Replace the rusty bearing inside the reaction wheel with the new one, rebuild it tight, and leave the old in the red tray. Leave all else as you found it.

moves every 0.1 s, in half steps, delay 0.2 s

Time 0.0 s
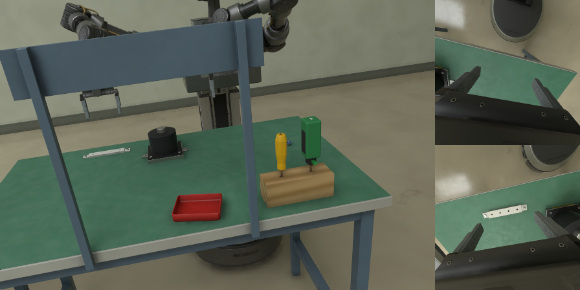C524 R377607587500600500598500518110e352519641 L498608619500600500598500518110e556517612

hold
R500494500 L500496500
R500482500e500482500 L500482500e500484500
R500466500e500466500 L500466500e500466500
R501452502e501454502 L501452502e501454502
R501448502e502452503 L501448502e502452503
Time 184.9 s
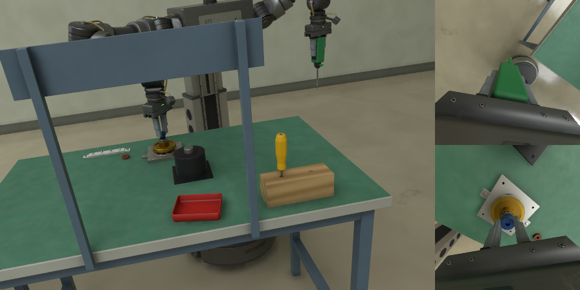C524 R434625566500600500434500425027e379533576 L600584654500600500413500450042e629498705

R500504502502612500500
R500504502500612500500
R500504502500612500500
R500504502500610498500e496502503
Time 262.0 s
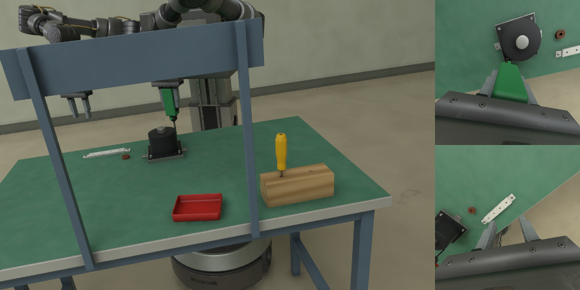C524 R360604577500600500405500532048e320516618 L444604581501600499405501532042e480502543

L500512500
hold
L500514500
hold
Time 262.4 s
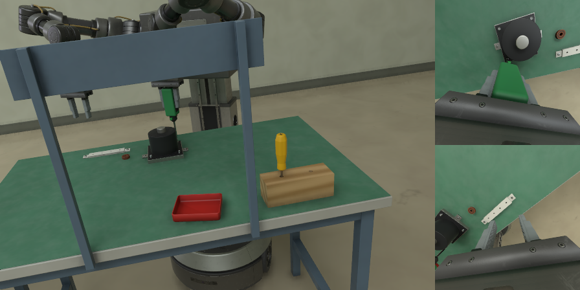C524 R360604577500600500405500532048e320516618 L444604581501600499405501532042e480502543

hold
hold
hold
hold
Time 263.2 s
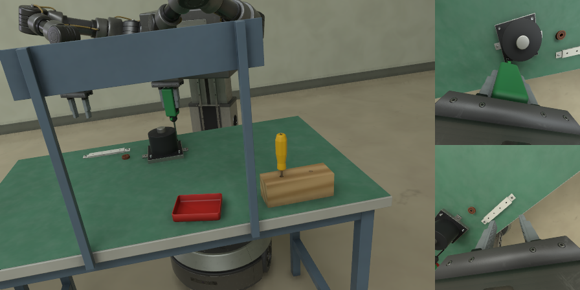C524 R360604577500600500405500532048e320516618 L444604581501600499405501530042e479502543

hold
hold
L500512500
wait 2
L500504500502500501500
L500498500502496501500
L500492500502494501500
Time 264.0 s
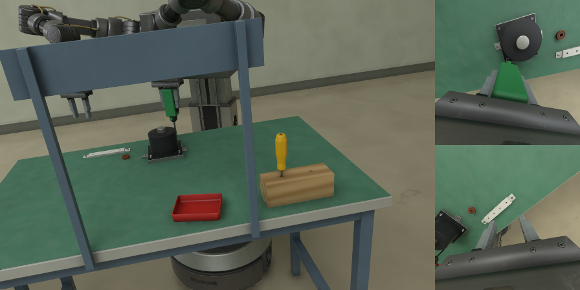C524 R360604577500600500405500532048e320516618 L444604581501600499405501530042e480502543

L499484502501492503500
L493470507
L483462513500498500500
L450466516e474474535
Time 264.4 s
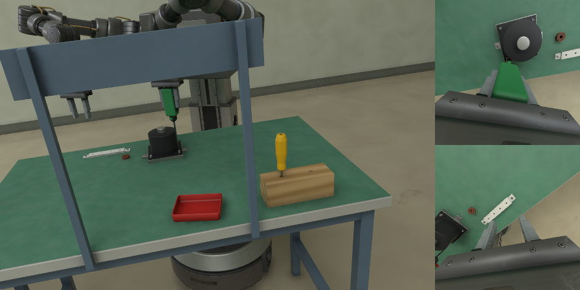C524 R359604577500600500405500532048e320516618 L444602581500600500403500526042e481500543

L417476517e452486543
L399490497e446504538
L403502471e457516525
L431516460e469520512
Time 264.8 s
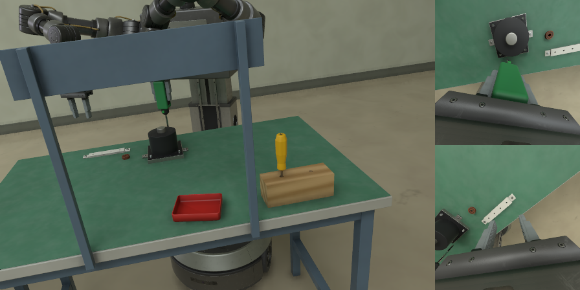C524 R360604577500600500405500532048e320516618 L432596584500600500403500526042e473497551

L464524464
L488526478
L498522492
L500520500
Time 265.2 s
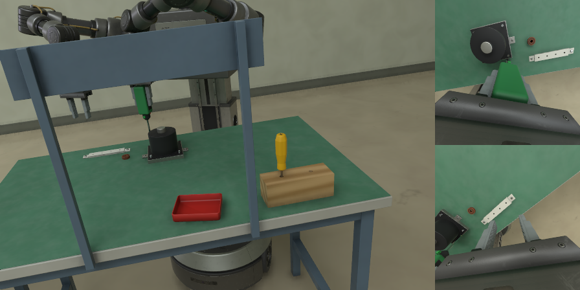C524 R359604577500600500405500532048e320516618 L419600577500600500403500526042e468502552

L501518503
L501514503
hold
hold
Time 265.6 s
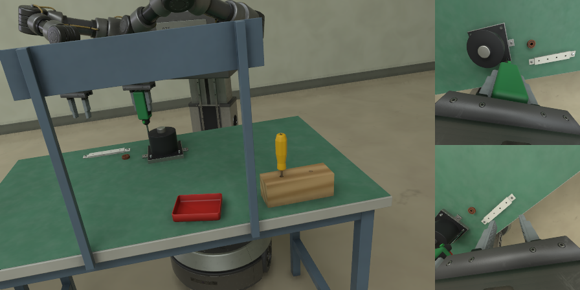C524 R360604577500600500405500532048e320516618 L419603577501600500403501526042e467503552

hold
hold
hold
hold
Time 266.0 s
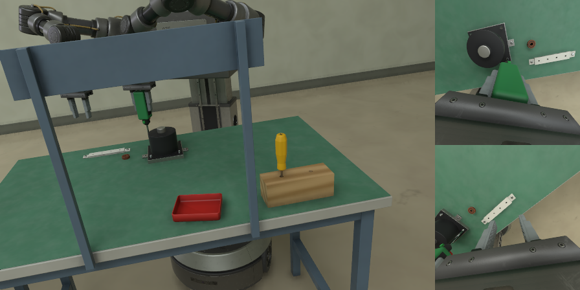C524 R360604577500600500405500532048e320516618 L419603577500600500403500526042e467504552

hold
L500514500
hold
hold
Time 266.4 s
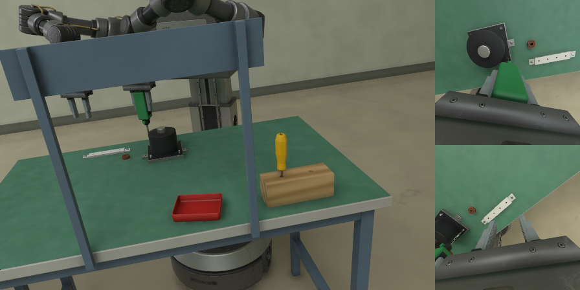C524 R360604577500600500405500532048e320516618 L419603577500600499403500526042e467504552

hold
hold
hold
L500514500
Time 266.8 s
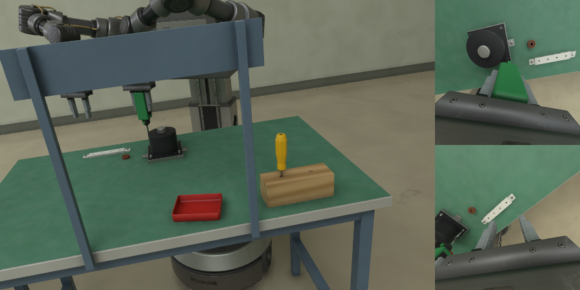C524 R360604577500600500405500532048e320516618 L419603577501600500403501526042e467504552

hold
hold
hold
hold
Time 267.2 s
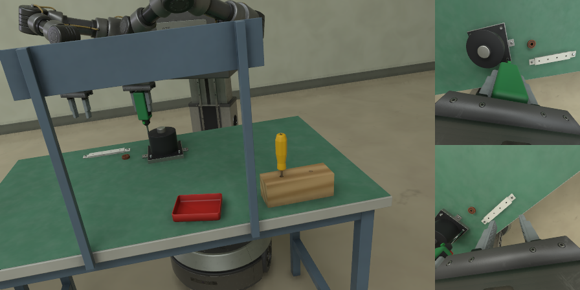C524 R360604577500600500405500532048e320516618 L419604577501600500403501526042e467504551

hold
L502514501
hold
hold
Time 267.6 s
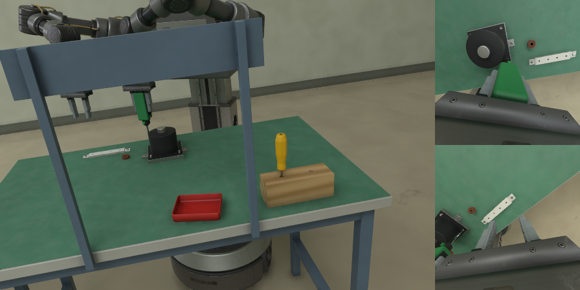C524 R360604577500600500405500532048e320516618 L419604577501600500403501526042e467504551

hold
hold
L500514500
hold
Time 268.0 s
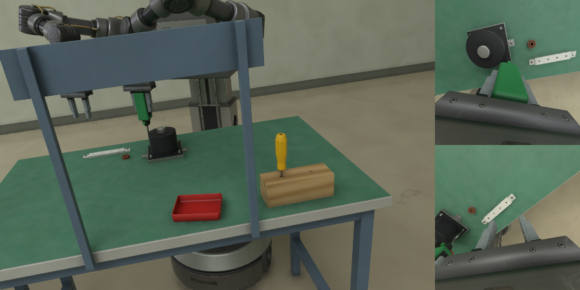C524 R360604577500600500405500532048e320516618 L419604577500600500403500526042e467504551

hold
hold
hold
hold
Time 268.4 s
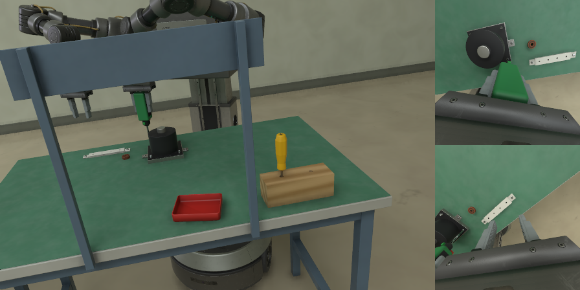C524 R360604577500600500405500532048e320516618 L419604577500600500403500525042e467504551

hold
hold
hold
hold
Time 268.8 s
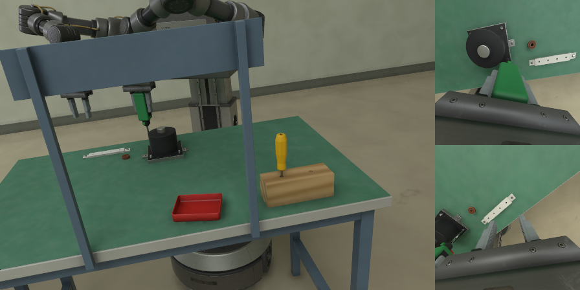C524 R360604577500600500405500532048e320516618 L419604577501600500403501524042e467504551

L500504500502502501500
L500498500502498501500
L499492502500494500500
L500484500500492500500
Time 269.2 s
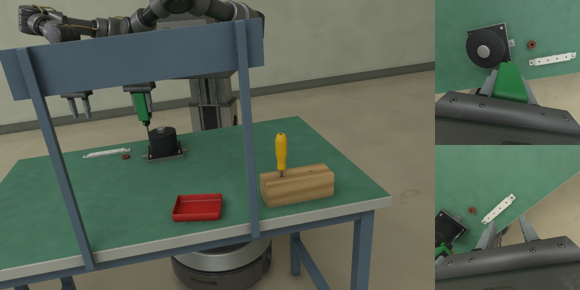C524 R359604577500600500405500532048e320516618 L419604576501600500403500524042e467505551

L496470495
L492462483
L485466448
L484476415
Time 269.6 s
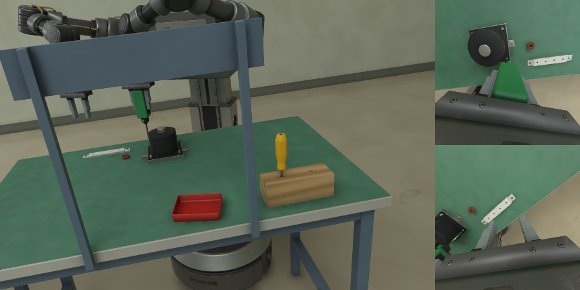C524 R359604577500600500405500532048e320516618 L418599575501600500402501520042e468502552

L505492400
L531502404e546496467
L541514429
L536522461499500502500
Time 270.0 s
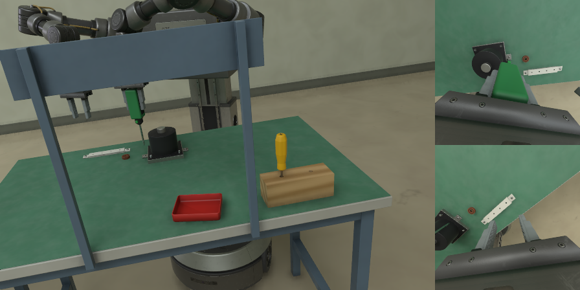C524 R359605577500600500405500532048e320516618 L418597556501600501402501520042e475501547

L521524485
L507522497
L499520502
L499520502
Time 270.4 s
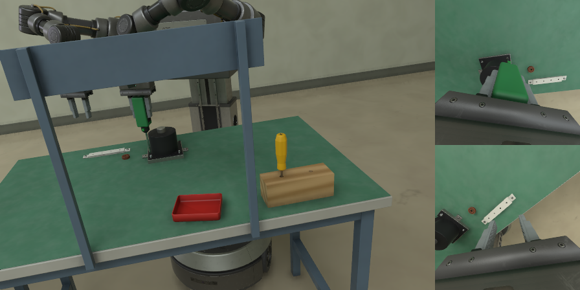C524 R360604577500600500405500532048e320516618 L423602551500600500402500520042e479504543

hold
L502514501
L500514500
hold
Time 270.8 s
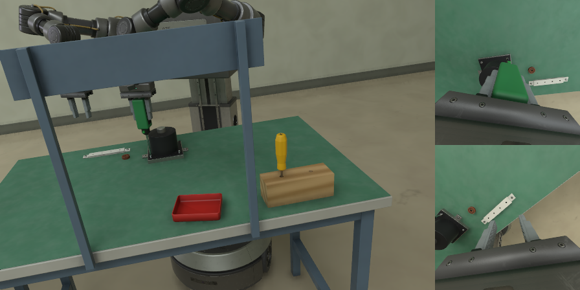C524 R360604578500600500405500532048e320516618 L423603551500600499402500520042e478504542

hold
hold
hold
hold
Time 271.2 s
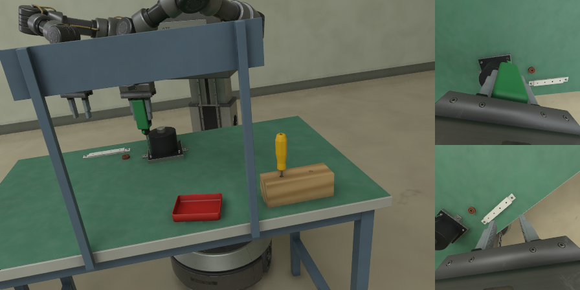C524 R360604577500600500405500532048e320516618 L423603551500600500402500520042e478505543

hold
L500514500
hold
hold
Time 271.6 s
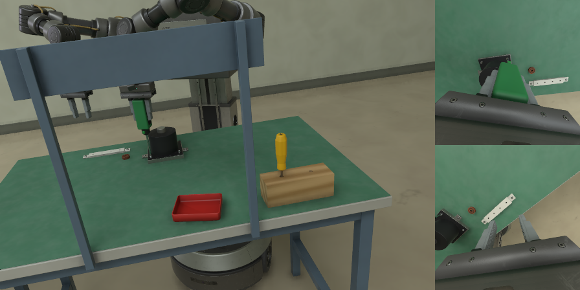C524 R360604577500600500405500532048e320516618 L423603551500600500402500520042e478505542

hold
hold
L500514500
hold
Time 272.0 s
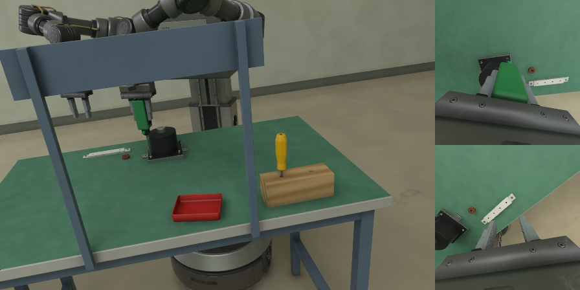C524 R360604577500600500405500532048e320516618 L423603551500600500402500520042e478505542

hold
hold
hold
L500514500
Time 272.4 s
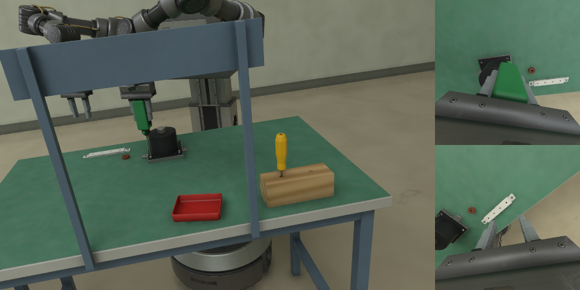C524 R360604577500600500405500532048e320516618 L423604551500600500402500520042e478505542

hold
hold
hold
hold
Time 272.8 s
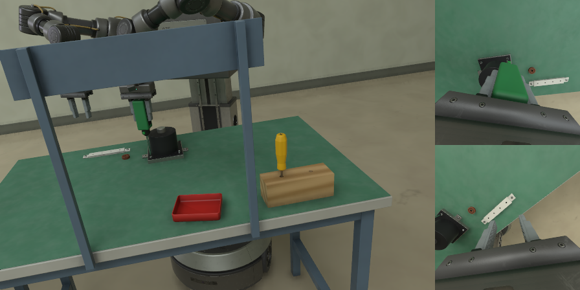C524 R360604577500600500405500532048e320516618 L423604551500600500402500520042e478505542

L500514500
hold
hold
hold
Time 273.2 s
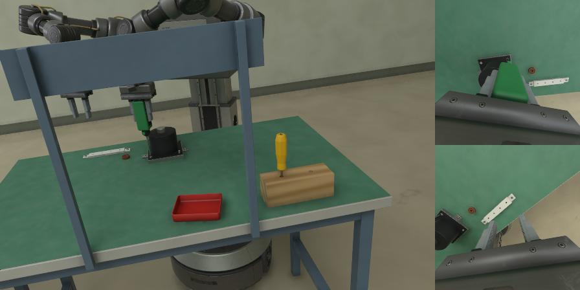C524 R360604577500600500405500532048e320516618 L423604551500600500402500520042e478505542

hold
hold
hold
hold
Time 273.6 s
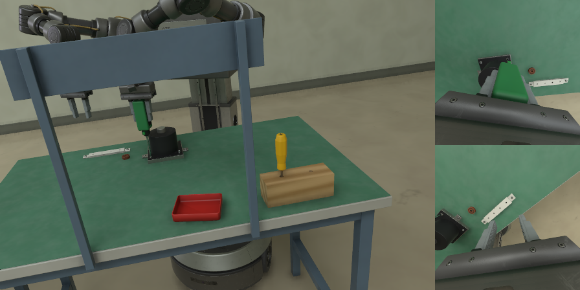C524 R360604577500600500405500532048e320516618 L423604551500600500402500518042e478505542

hold
hold
hold
L500504500500500500500
L500498500500498500500
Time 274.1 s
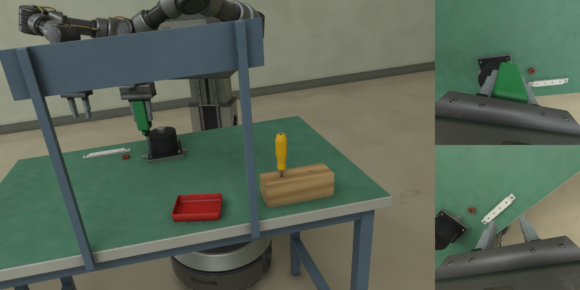C524 R360604577500600500405500532048e320516618 L423604551500600500402500518042e478505542

L500492500500494500500
L502484501500492500500
L508470495
L520462491
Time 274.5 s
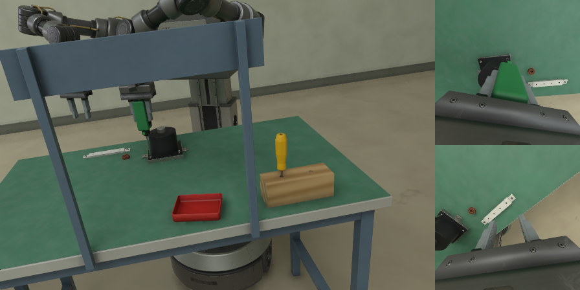C524 R359604577500600500405500532048e320516618 L423603551500600500401500515042e478505542

L552466485
L585476484e579470474
L601490503e585476472
L600500528e572484478
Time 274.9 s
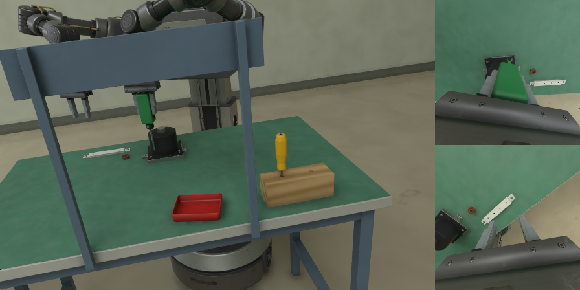C524 R359604577500600500405500532048e320516618 L433597548500600500401500514042e488499539

L569514540e542498486
L539522536e513510489
L512526522e495516492
L503522507e491514495
